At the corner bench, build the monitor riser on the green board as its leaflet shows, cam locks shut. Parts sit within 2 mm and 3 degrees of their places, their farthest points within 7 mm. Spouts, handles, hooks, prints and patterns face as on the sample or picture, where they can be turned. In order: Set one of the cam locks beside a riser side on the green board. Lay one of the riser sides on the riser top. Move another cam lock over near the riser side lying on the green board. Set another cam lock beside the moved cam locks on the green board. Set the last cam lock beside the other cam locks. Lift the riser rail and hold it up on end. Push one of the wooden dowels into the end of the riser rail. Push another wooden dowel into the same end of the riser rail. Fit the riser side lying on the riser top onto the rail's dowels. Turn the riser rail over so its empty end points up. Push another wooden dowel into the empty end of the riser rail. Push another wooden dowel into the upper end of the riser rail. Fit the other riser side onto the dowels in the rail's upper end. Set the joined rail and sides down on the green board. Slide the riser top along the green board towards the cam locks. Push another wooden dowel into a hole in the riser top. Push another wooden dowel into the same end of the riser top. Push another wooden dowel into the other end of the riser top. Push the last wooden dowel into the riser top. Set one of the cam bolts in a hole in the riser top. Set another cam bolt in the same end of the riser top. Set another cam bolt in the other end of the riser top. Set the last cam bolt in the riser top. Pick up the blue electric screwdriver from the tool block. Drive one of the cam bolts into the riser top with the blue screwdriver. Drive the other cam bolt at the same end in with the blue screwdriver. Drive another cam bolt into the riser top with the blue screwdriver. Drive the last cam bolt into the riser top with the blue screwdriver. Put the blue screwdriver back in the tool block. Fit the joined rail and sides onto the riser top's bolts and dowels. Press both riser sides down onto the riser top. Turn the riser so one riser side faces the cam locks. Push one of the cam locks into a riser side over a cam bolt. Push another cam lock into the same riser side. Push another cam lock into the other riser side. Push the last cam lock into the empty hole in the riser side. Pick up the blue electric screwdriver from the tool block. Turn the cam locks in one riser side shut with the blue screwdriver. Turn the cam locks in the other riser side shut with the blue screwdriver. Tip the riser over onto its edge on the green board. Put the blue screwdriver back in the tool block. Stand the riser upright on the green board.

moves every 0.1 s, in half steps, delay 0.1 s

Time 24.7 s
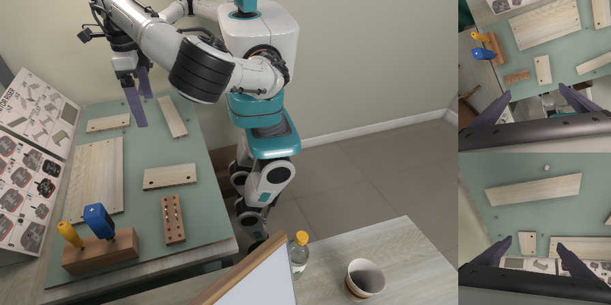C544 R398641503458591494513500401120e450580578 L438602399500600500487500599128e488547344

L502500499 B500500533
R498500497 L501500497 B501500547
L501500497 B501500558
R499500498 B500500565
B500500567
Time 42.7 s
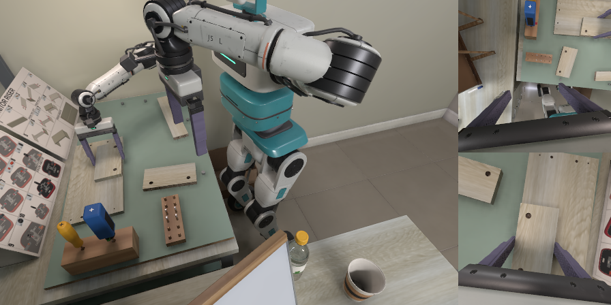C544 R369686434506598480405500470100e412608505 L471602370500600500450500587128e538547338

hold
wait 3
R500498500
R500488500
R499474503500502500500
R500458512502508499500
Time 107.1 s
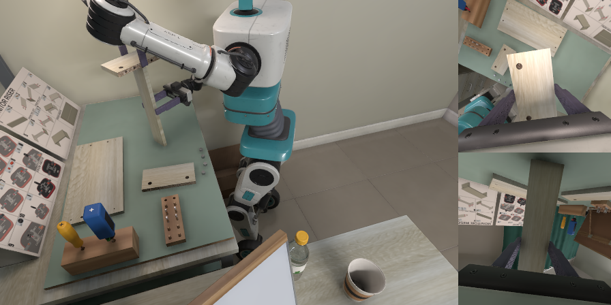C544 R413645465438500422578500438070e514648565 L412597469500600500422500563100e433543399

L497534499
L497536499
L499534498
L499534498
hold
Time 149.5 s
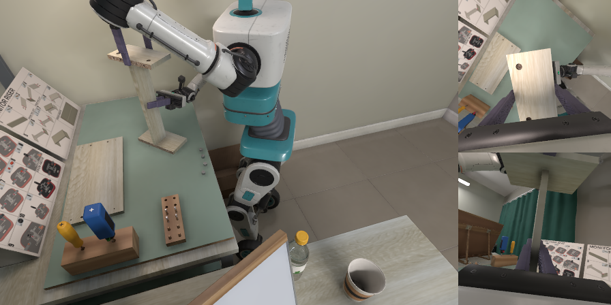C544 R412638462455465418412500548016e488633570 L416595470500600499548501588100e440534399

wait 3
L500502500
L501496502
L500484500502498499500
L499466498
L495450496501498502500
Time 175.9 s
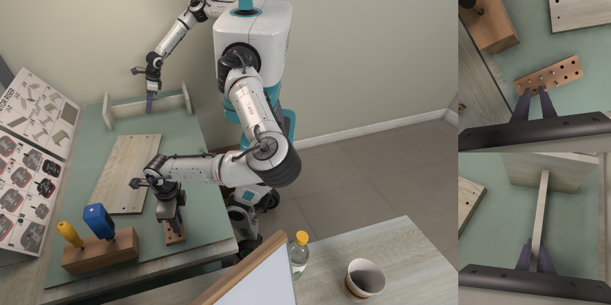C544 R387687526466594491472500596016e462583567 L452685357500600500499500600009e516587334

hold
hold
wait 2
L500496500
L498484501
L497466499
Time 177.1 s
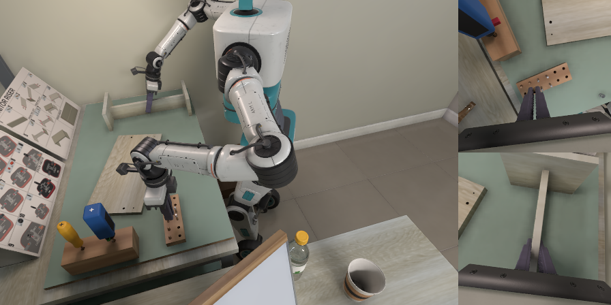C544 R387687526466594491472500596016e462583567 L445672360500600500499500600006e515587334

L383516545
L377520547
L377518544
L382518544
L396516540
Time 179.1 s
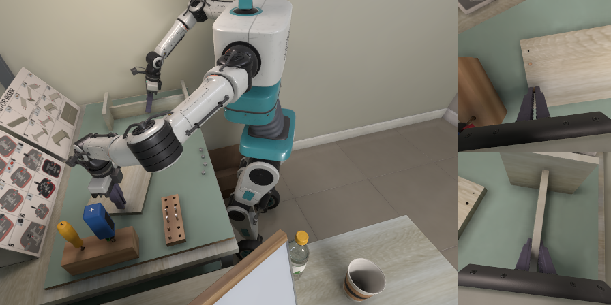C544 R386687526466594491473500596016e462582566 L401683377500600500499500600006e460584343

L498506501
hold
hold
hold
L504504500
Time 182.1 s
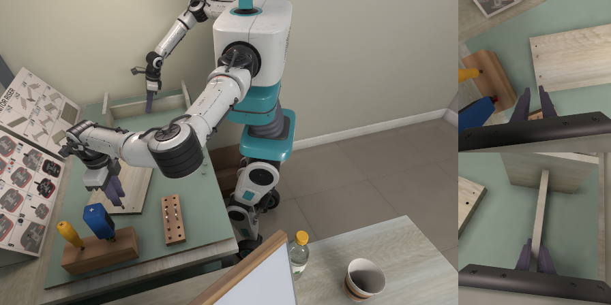C544 R387687526466594491472500596016e462582567 L408665370499600500499500600023e471583337

L599488459e610524478
L613504452e630530484
L616532453e634528496
L606558456e615514507
L575566470e572504509
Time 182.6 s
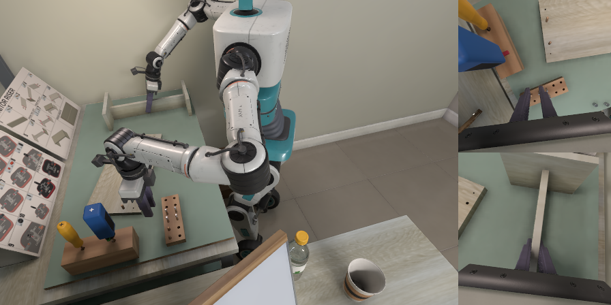C544 R387687526466594491472500596016e462583567 L439669357499600500499500600023e510590333

L539560484e526500505
L515556494e500498500
L503552498e489500497
L497538499
L497522499
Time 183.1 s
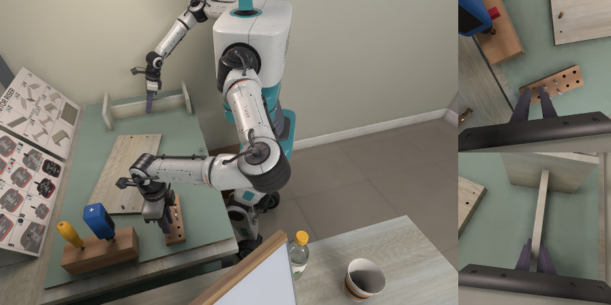C544 R387687526467594491472500596016e462583567 L444683355500600500499500600023e511590333

L500510500
hold
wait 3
L500500500500500500477
hold
hold
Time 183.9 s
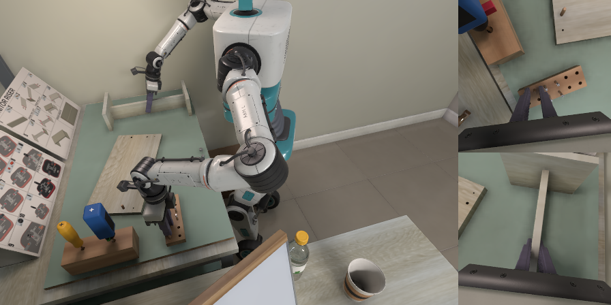C544 R387687526467594491472500596016e462583567 L444685355500600500499500600023e511590333

hold
hold
hold
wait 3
L500494500
L500482500
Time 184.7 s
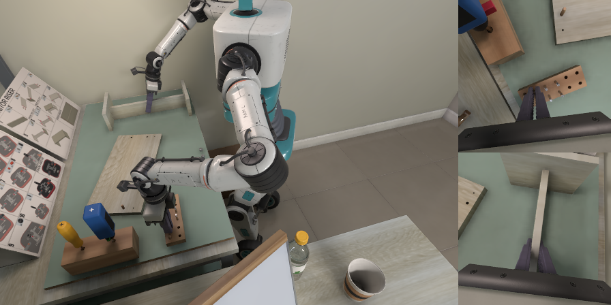C544 R387687526467594491472500596016e462583567 L444685355500600500499500600006e511590333

L498464501
L498446504
L491444519
L479456540e470502497
L460476567e433502493
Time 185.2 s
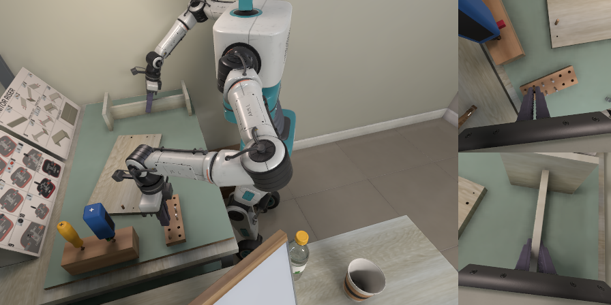C544 R387687526467594491472500596016e462583567 L444674357500600500499500600006e513589333

L445494592e396494493
L441506604
L439508610
L440508611
L437508611
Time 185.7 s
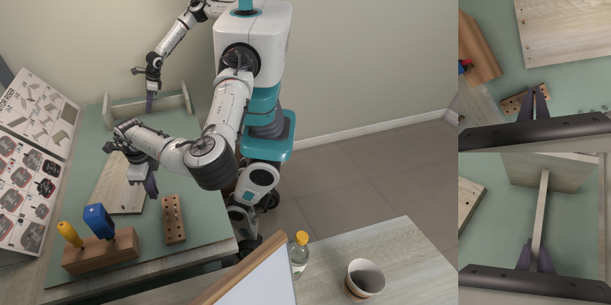C544 R387687526467594491472500596016e462583567 L429672382500600499499501600006e483586334

L437508611
L437508611
L439506610e391484582
L439506610
L436508609501500502500
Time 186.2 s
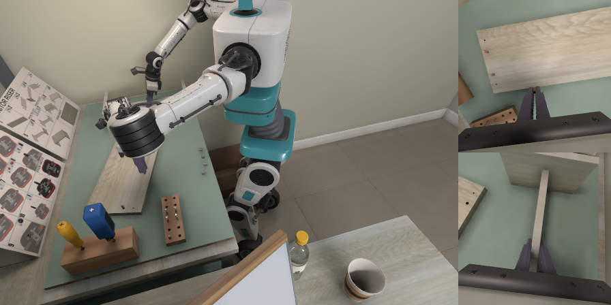C544 R387687526467594491473500596016e462583567 L412674412501600499499501600006e448580352

L437508611
L439508610
L439508610e446508610
L436506609
L436506609
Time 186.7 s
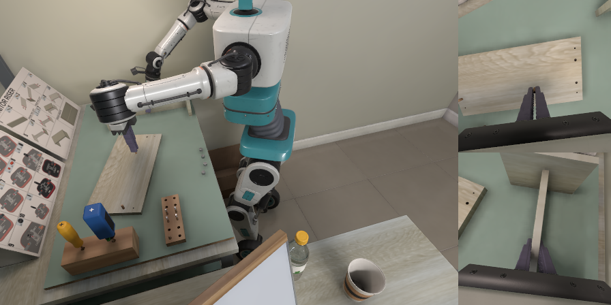C544 R387687526467594491472500596016e462583567 L393676446501600499498501600006e425583388

L441508604
L444506598
L456504575
L470504548
L483502522
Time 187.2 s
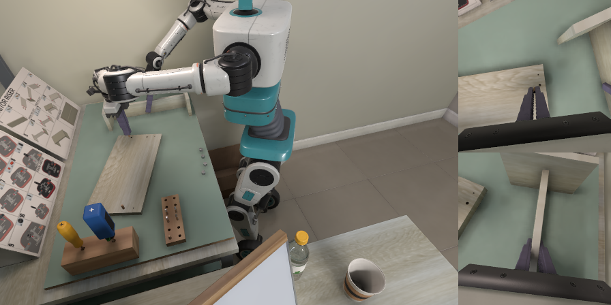C544 R387687526467594491472500596016e462583567 L380678470501600500498500600006e422588412

hold
hold
L499500498
hold
L500502500
L504504500
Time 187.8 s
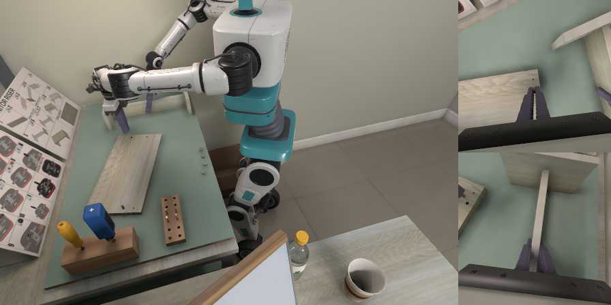C544 R387687526467594491472500596016e462583567 L378678473500600500499500600006e422590416

L509508499
L511512498
L512514497e498500497
L508514498e498498501
L502512499
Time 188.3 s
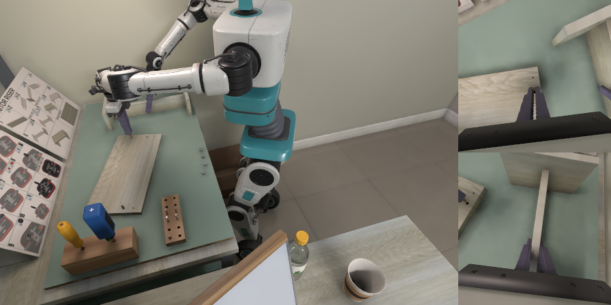C544 R387687526467594491473500596016e462583567 L380681473500600500499500600006e422590415

L500512500
L500512500
L498510501
hold
hold
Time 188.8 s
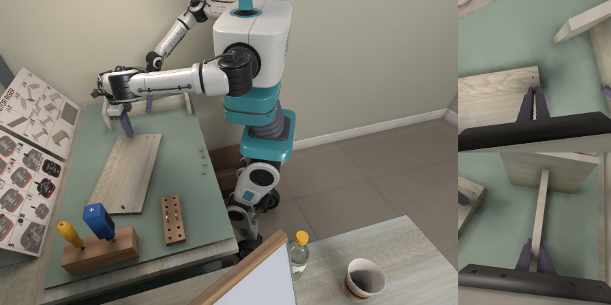C544 R387687526467594491473500596016e462583567 L381684473500600500499500600006e422591415

hold
hold
hold
hold
L501504502500500500514
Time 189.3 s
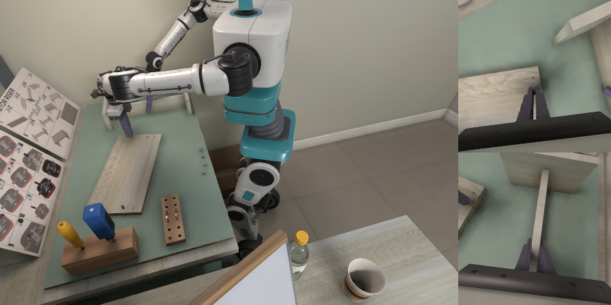C544 R387687526467594491473500596016e462583567 L380684472500600500499500600006e422591415

L500506500
L500508500
L499510498
L500508500
hold
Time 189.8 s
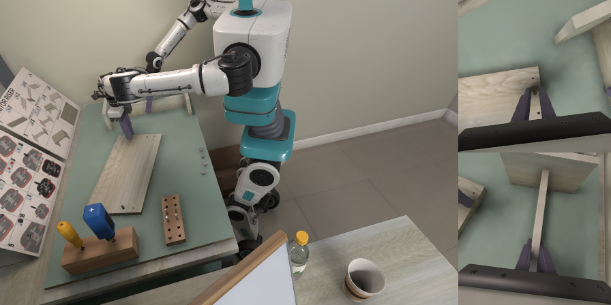C544 R387687526467594491473500596016e462583567 L380686472500600500499500600020e422592416

L500496500
L500486500
L499472498
L499464494
L501474486
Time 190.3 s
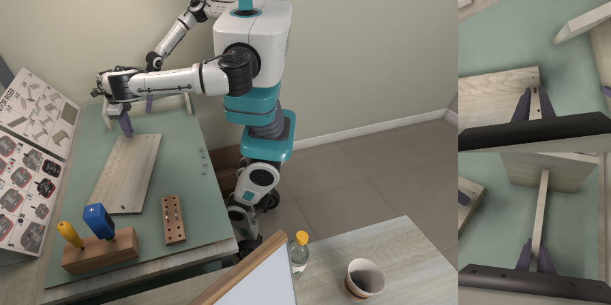C544 R387687526467594491473500596016e462583567 L380681472500600500499500600020e422591415

L500492479
L500510484
L499522491
L501530497
L501534497
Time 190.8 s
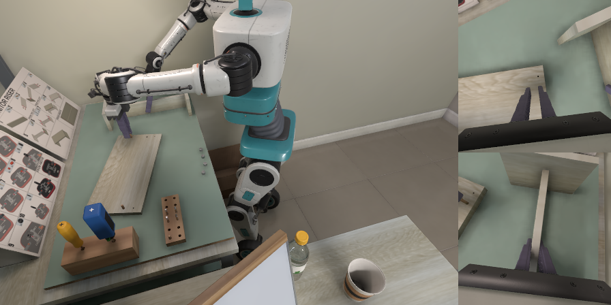C544 R387687526467594491473500596016e462583567 L380681469500600500499500600020e422590411

L502532496
L502526496
L502508496
L506486494497500499503e499482491
L512464481e497468474
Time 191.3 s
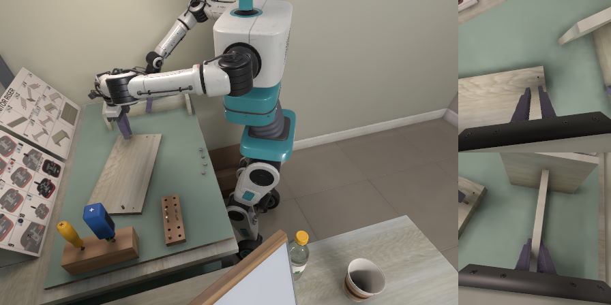C544 R387687526467594491473500596016e462583567 L380682469500600500499500600020e422591411

L518450467e500462449
L533468437e505466421
L547488410
L557500392
L558500390
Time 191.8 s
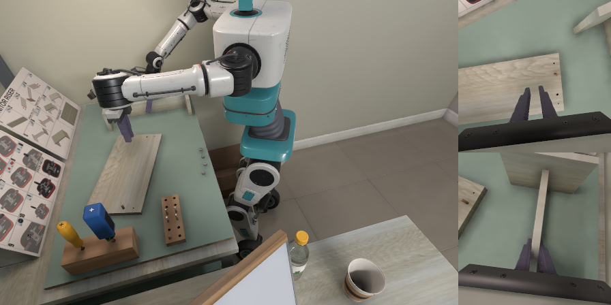C544 R387687526467594491472500596016e462583567 L389674452499600500499500600023e423582393

L560500389
L562500387e557488392
L561502386e566490399
L561500386
L562500387
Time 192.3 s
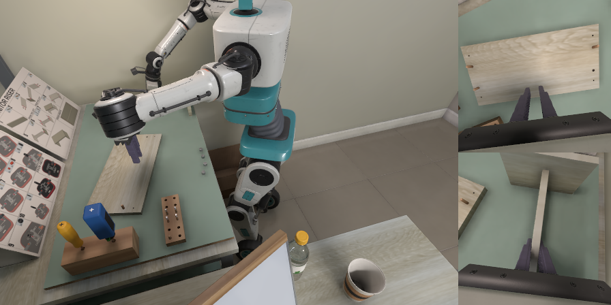C544 R387687526467594491472500596016e462583567 L406674421499600500499500600023e438579362

L560500389
L560502389
L560502389
L559500387
L559500387e636526460
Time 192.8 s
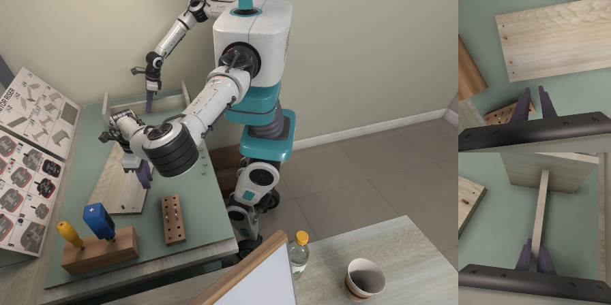C544 R387687526467594491472500596016e462583567 L423674390499600501499499600023e469583338

L562500387e638532475
L561500390
L559500391
L557504392
L545514414e572506511
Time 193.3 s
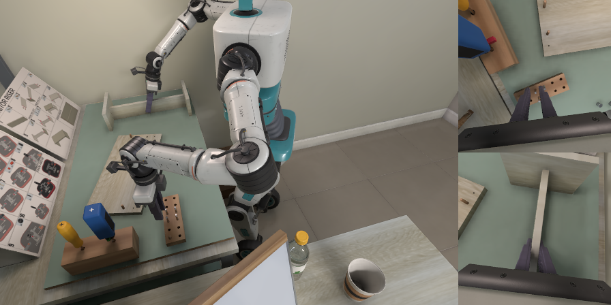C544 R387687526467594491472500596016e462583567 L440674359499600501499499600023e506589333

L532526440e540504509
L516538468e514504504
L506546490
L499536498
L500522500
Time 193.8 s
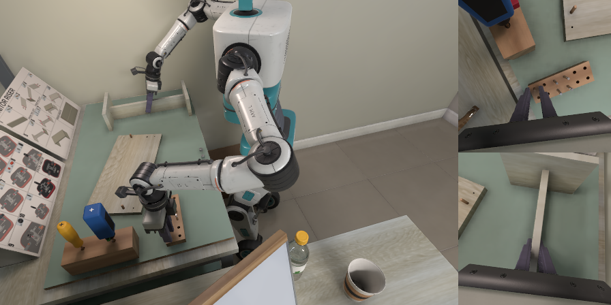C544 R387687526467594491473500596016e462583567 L447683348500600500499500600023e517590334

L500510500
L498504501
hold
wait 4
L501500502500500500477
hold
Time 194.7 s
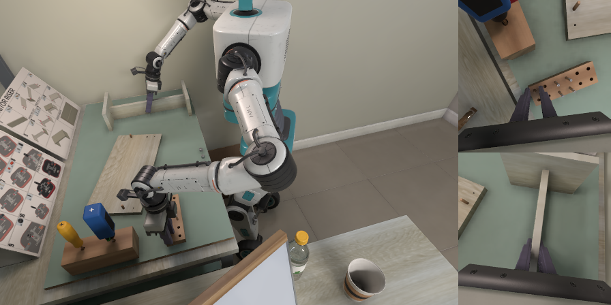C544 R387687526467594491473500596016e462583567 L446685348500600500499500600023e515590334

hold
hold
hold
hold
hold
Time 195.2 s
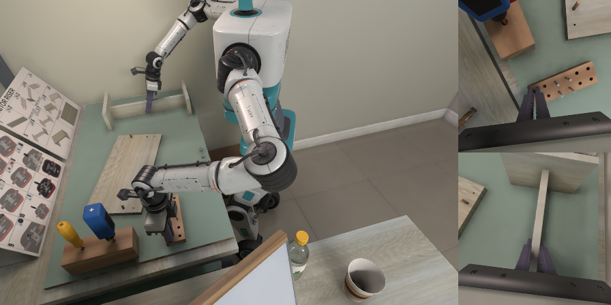C544 R387687526467594491473500596016e462583567 L446685348500600500499500600006e515590334

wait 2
L498496501
L498490501
L500474500
L499456503e514502504
L495444512e508500502
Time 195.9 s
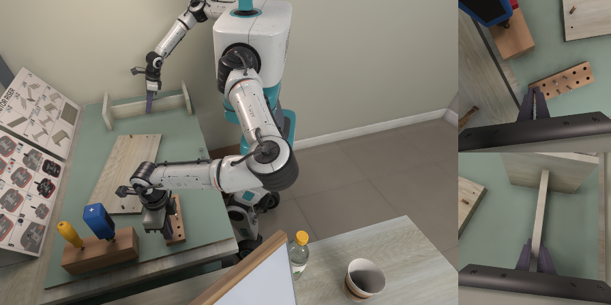C544 R387687526467594491473500596016e462583567 L446680348500600500499500600006e516590334

L488444528e493502500
L476464558
L462486589
L455500610
L453508618
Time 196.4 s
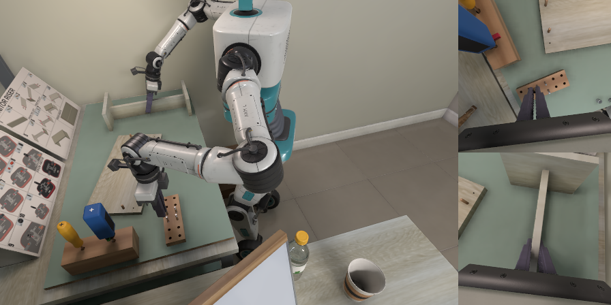C544 R387687526467594491473500596016e462583567 L440671364500600499499501600006e509589333

L452508621
L452508621
L451508622
L451508622e358476558
L450508620e367476573
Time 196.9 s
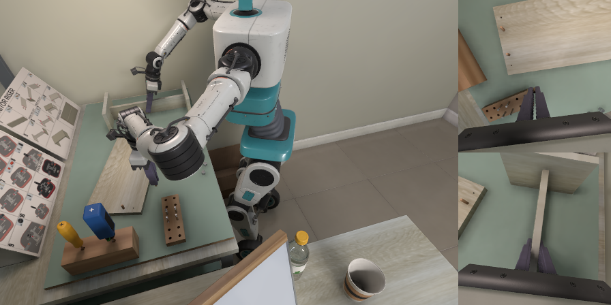C544 R387687526467594491472500596016e462583567 L425673401500600499499501600006e463582341

L450508620e378480585
L451508622
L451506622
L451508622
L452508621e434506608
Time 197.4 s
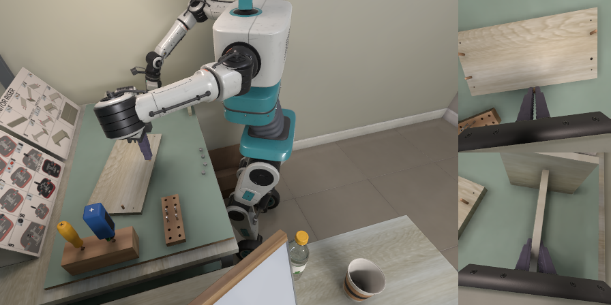C544 R387687526467594491472500596016e462583567 L413675431500600499498501600006e438580362

L451508619e444508614
L450506620e456514614
L452508616e469516613
L456508607e479518607
L466504580
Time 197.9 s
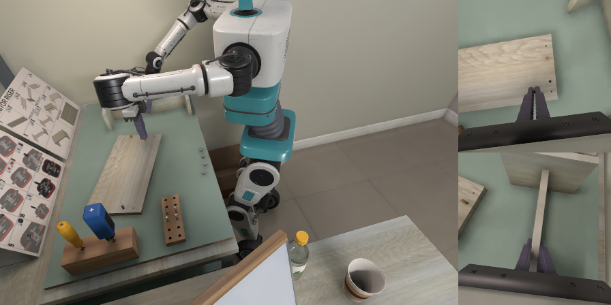C544 R387687526467594491472500596016e462583567 L400677464501600499498501600006e423583395

L480502549
L489502520
L496502505
hold
hold
hold
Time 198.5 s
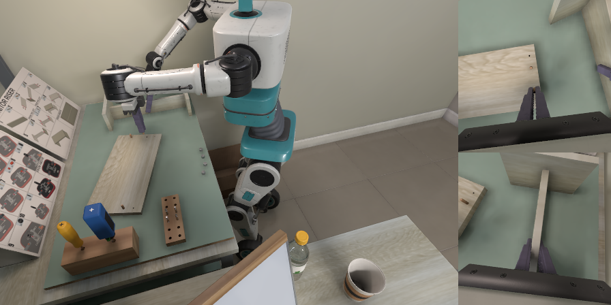C544 R387687526467594491472500596016e462583567 L396678473500600500499500600006e422586407

L502502499
L506506499
L511512498
L513514499
L510514501
L504514500
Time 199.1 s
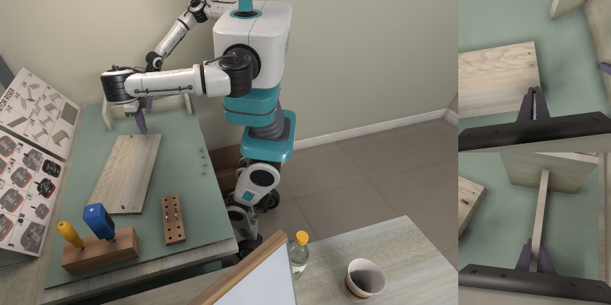C544 R387687526467594491472500596016e462583567 L398680473500600500499500600006e422587407

L500514500
L500514500
L500510500
L499506498500500500500
L497506499
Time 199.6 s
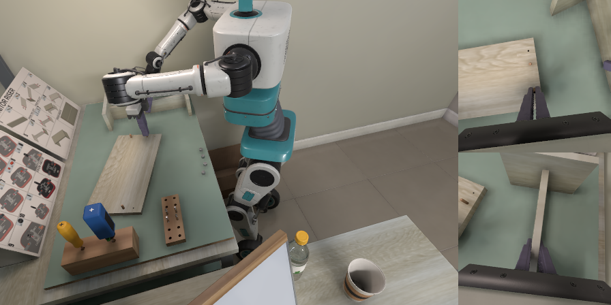C544 R387687526467594491472500596016e462583567 L399683473500600500499500600006e422589407

hold
L497500499
hold
hold
L500502500500500500514
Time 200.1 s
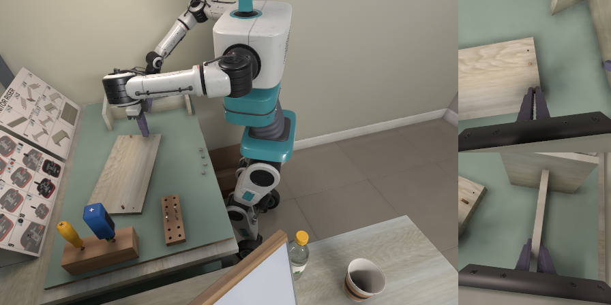C544 R387687526467594491472500596016e462583567 L398684473500600500499500600006e422589407

L502508499
L502512499
L504514500
L504512500
hold
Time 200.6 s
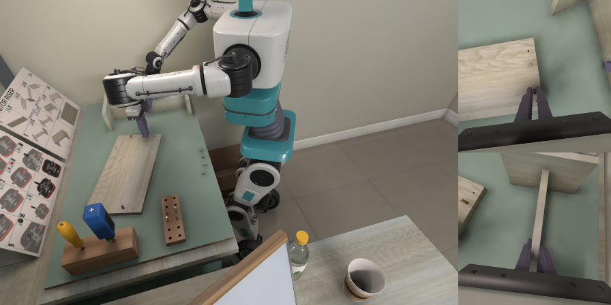C544 R387687526467594491472500596016e462583567 L398686473500600500499500600020e422590407

L498494501
L498486501
L499472498
L500464493e498476489
L501474486e500480484
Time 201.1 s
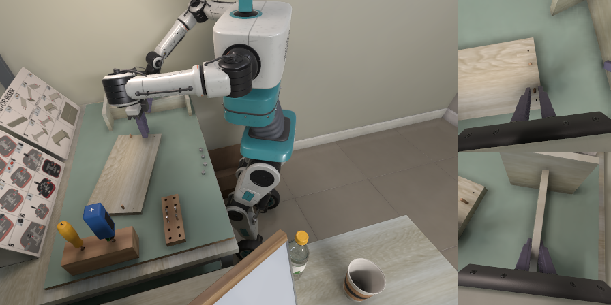C544 R387687526467594491472500596016e462583567 L398682473500600500499500600020e422589406

L501492481e502490483
L500510484
L499524491
L500530496
L497530499
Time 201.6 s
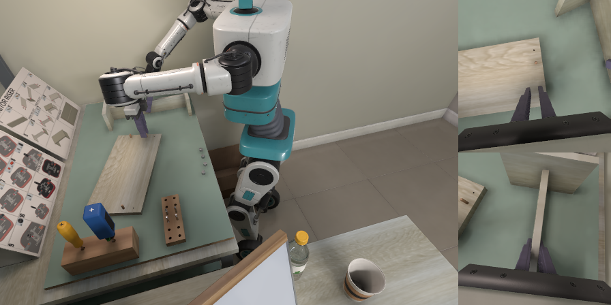C544 R387687526467594491472500596016e462582566 L399681469500600500499500600020e422587403

L499530498
L501526497
L502508496
L504486491496500498503
L508462479497500499500
